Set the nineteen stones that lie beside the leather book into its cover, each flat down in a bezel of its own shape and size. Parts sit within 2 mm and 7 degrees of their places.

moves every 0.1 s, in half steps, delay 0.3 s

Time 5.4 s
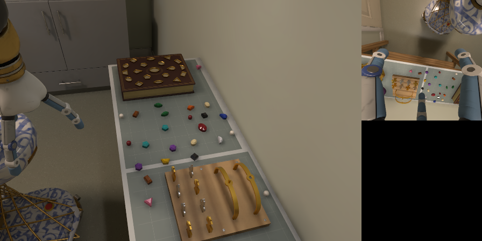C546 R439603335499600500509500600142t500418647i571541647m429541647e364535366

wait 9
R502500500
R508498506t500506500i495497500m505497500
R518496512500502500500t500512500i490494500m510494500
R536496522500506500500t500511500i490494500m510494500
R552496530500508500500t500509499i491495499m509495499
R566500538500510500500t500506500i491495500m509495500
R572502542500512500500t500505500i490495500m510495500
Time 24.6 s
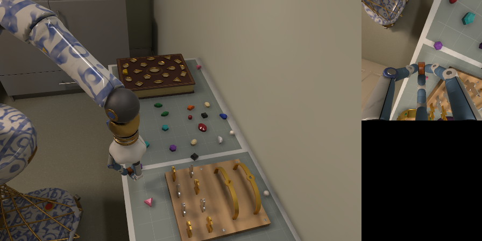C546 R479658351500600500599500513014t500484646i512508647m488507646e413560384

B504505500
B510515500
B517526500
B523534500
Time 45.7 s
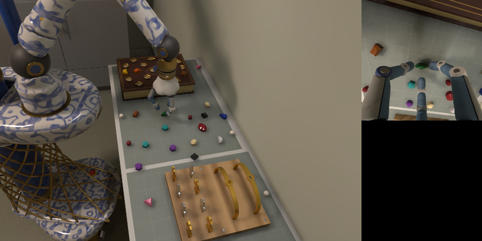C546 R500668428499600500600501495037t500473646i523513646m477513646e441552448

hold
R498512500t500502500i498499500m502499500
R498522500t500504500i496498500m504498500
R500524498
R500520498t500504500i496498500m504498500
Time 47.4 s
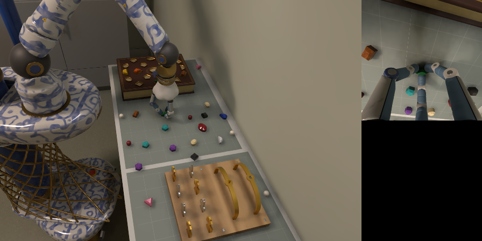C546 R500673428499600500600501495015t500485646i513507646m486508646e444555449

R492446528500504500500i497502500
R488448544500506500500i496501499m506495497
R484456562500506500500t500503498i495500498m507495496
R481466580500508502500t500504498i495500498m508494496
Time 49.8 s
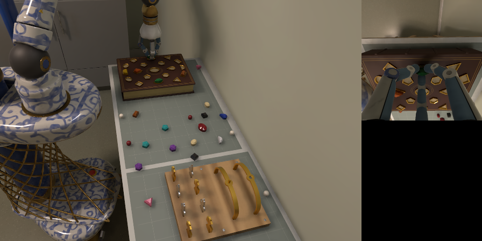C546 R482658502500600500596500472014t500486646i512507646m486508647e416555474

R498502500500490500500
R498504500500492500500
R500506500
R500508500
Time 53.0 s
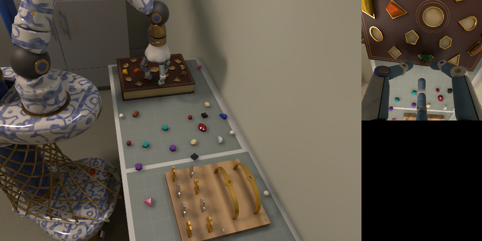C546 R492653452500600500599500488042t500471646i525515647m475515646e423546453

R525522396498494500500
R521526408
R517530424498496500500e546520484
R514534440e542522488
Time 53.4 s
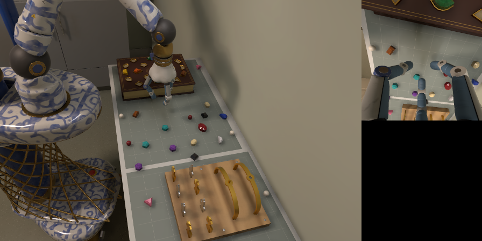C546 R498656427500600500600500492042t500471646i525515647m475515646e432547446

R508536462500498498500e534520490
R504534480500498498500
R502522492
R500512498
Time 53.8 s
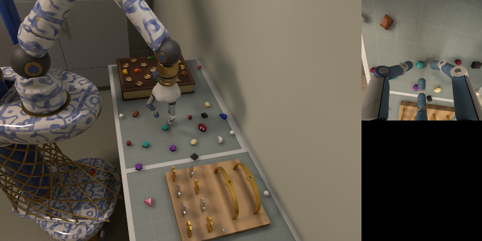C546 R501663412499600500600501495042t500471646i525515647m475515646e442551442

R500504500
R500502500
hold
hold
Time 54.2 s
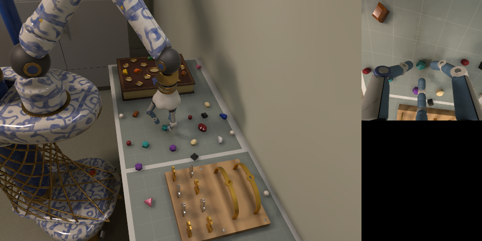C546 R502668410500600500600500496042t500471646i525515647m475515646e446553441

R500510500t500502500i498499500m502499500
R498522500t500505500i496498500m504498500
R498524500
R500520500500498500500t500505500i496497500m504498500
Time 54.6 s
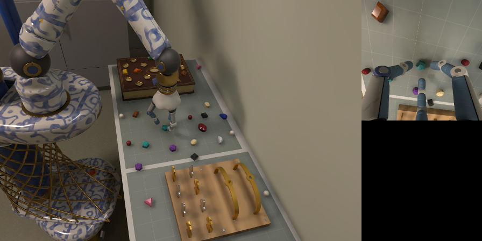C546 R502668410500600500600500495042t500471646i525515647m475515646e446554441

R500512500t500505500i496497500m504498500
Rt500505500i496497500m504498500
Rt500505500i496498500m504497500
Rt500505500i495498500m504497500
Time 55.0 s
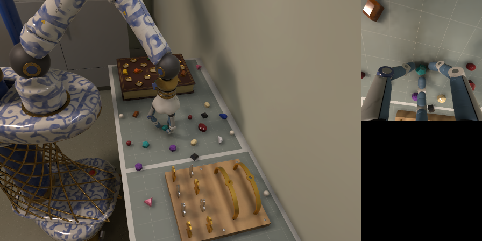C546 R501673410500600500600500496032t500476646i521512647m479512646e449555441

Rt500505500i496498500m504497500
Rt500505500i495497500m504498500
Rt500502499i497498498m503498498
Rt500505497i493496496m507496496
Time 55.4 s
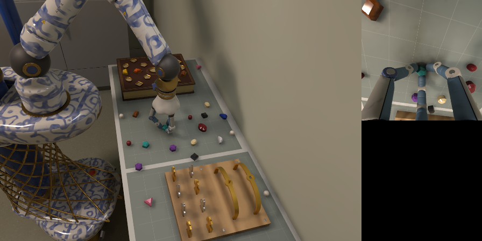C546 R501673410500600500600500496021t500482647i516510647m483510647e449556441

R502498500
R500482500
R498464502500502500500
R494448512500508500500
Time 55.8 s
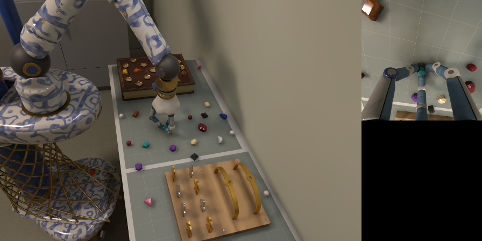C546 R501673410500600500600500496019t500483646i515509646m484509646e449556441

R490440526500512500500
R484444542500514500500
R478454558500518502500
R473464576500520502500
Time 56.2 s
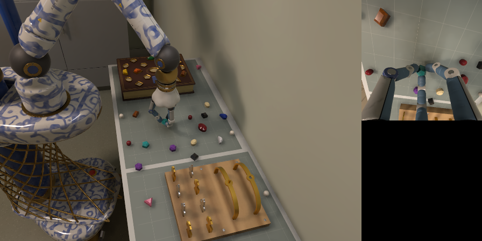C546 R501665412500600500600500492019t500484646i515509646m484509646e445552441

R467474590500522500500e444484532
R463484602500524500500
R461494612500524502500
R459500614500526502500
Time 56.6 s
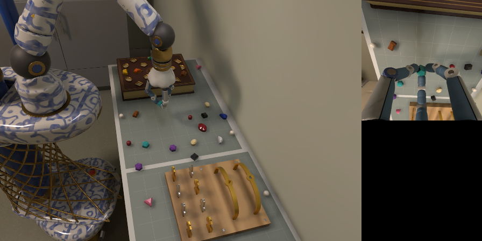C546 R496655426500600499598499479019t500484646i515509646m484509646e433546445

R459502612500526500500
R461504606502524500500e462504536
R465506594502522502500
R474510566502514502500
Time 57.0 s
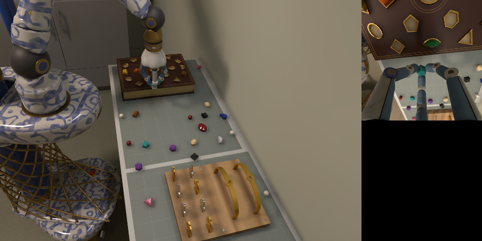C546 R488654450501600498592499461019t500484646i515509646m484509646e422544452

R486512540502508500500
R494512518
R498508506
R500504500
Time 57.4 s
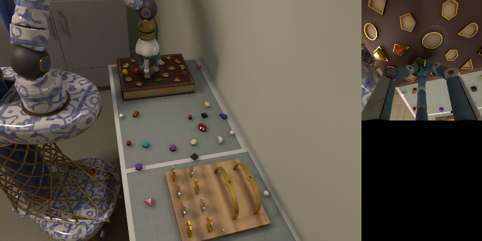C546 R481656467500600499586499449019t500484646i515509646m484509646e415546460

hold
hold
hold
R500502498
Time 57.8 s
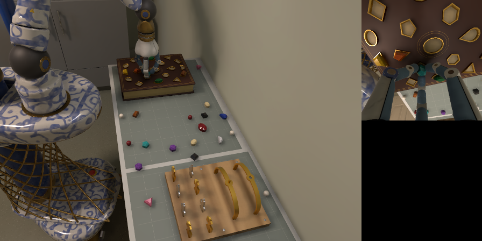C546 R481657468500600499586499448019t500484646i515509646m484509646e415546461

R498504498500498500500
R498506498
R500508500
R500508500
R500508500
R500506498
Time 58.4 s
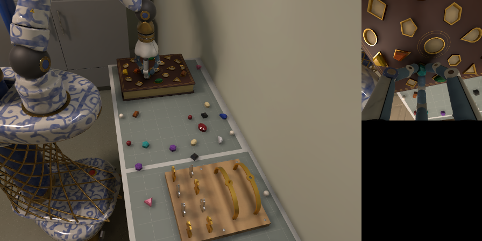C546 R480658468500600499586499449019t500484646i515509646m484509646e415547461

hold
hold
hold
R500502500t500502499i497498499m503498499
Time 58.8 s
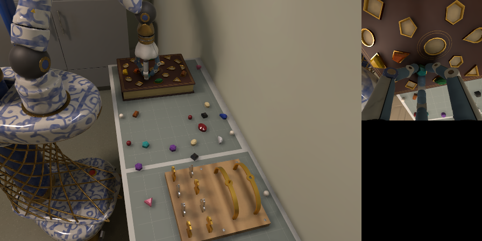C546 R481660468500600499586499449018t500483646i515509646m484509646e416547462

Rt500499500i499500500m501500500
Ri501501500m499501500
R500500500t500499500i502501500m499501500
R500498500t500498500i503502500m498501500
R500494498t500497500i503502500m498501500
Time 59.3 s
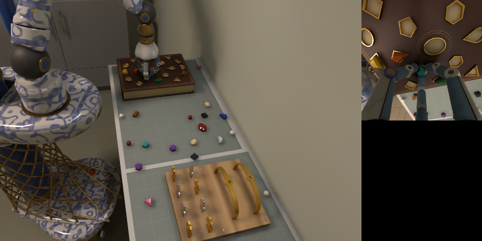C546 R481660468501600499586499449020t500482647i515508646m484509647e416547462

R498486494t500492500i507504500m493504500
R496482484500502500500m495503500
R494486458500506500500m496503500
R490494428500512500500t500498500
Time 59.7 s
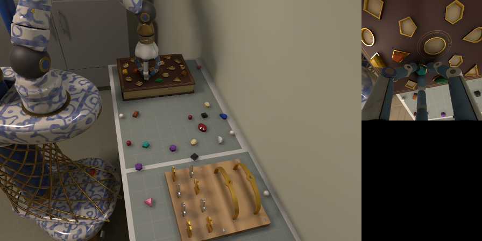C546 R481659468500600499586499449026t500479647i518510646m481510647e416547462

R483498400500518500500e496482460
R479500386500522502500
R479504384498522502500
R481514388498522500500
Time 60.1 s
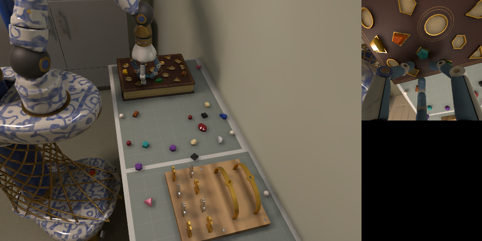C546 R479657457500600500583499444038t500473647i524513646m477514647e415544456

R483526406498520500500
R488536428498516500500
R494540456498512500500
R498536478
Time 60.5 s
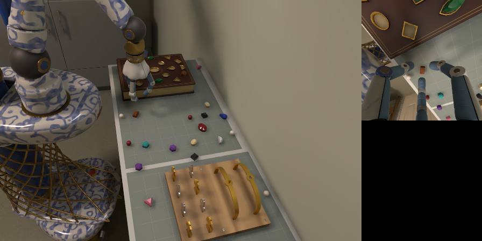C546 R474659433500600500573500431038t500473647i524513646m477514647e415540446

R500524492
R500514498
R500506502500502500500
hold
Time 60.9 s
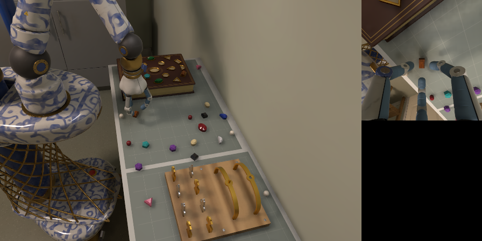C546 R473667425500600499568500427038t500473647i524513646m477514647e423543446

R500500500500500500500
hold
Rt500503500i498499500m503498500
R500510500t500505500i496498500m504497500
R500520500t500505500m504497500
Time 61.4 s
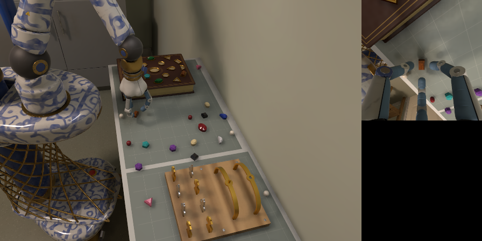C546 R473668425500600499567500426038t500473647i524513646m477514647e424543447

R500524500t500505500i496498500m505497500
R500520498t500505500i496498500m505497500
Rt500505500i496498500m505497500
R500502500t500505500i496498500m505497500
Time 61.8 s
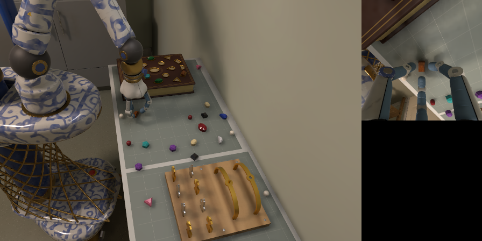C546 R473671425500600499567500426030t500478647i520512646m480511647e426544448

Rt500505500i496498500m505497500
Rt500505500i496498500m505497500
Rt500501500i500499500m502499499
Rt500503498i496497498m505497497
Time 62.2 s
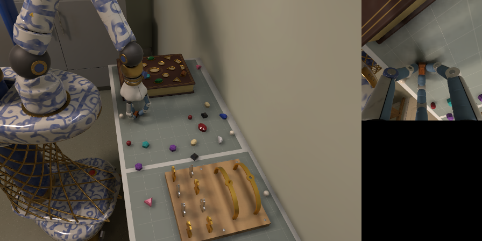C546 R473673425500600499567500426018t500484647i516509646m486508647e429546448

Rt500506497i493495496m508496495
Rt500506497m507496496
R500496500t500506497i492496496
R500480500m505497498
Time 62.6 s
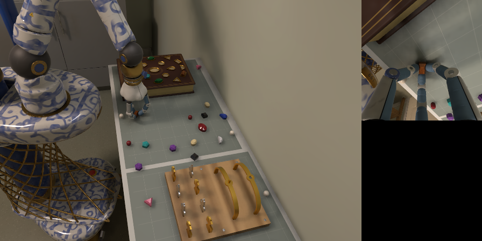C546 R473673425500600499567500426015t500485647i515509647m488507647e429545448

R502464504500496500500
R506450514500488500500i494495497e460484496
R514446528500480500500
R524450548500472500500
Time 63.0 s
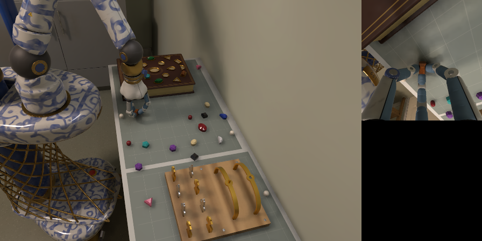C546 R473670425500600499568500426013t500486646i514509646m489507646e427545447

R534456564500468500500
R545464584500462502500
R553472598500458502500
R557482608500456500500
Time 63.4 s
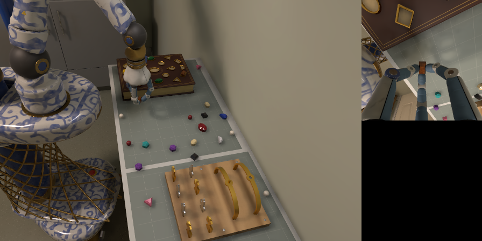C546 R477659432500600500579500439013t500486646i514509646m489507646e419541446

R559490612500454498500e526532552
R561496616502452500500e532538554
R561500618502452500500e538542552
R563502616502452498500i494494497e542546548
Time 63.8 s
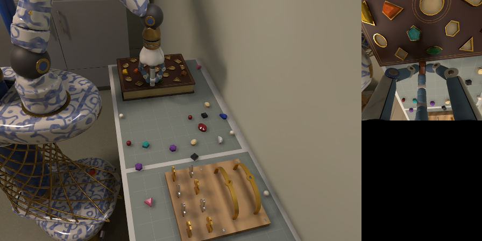C546 R488654453500600498594500466013t500486646i514509646m489507646e420544453

R561504614502452498500e544552544
R557506608504454500500e546556538
R553508598504458500500
R543510576502470498500
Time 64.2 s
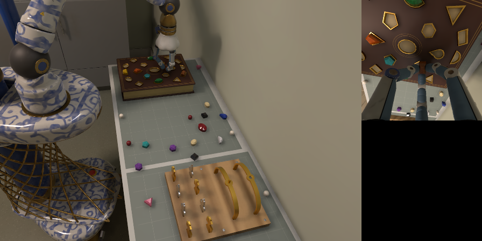C546 R501654478500600498600500501013t500486646i515509646m489507646e428554465

R528512552502482498500
R514512526
R506510508t500505498i494495497m503497499
R502506500t500504498i495496497m501498499
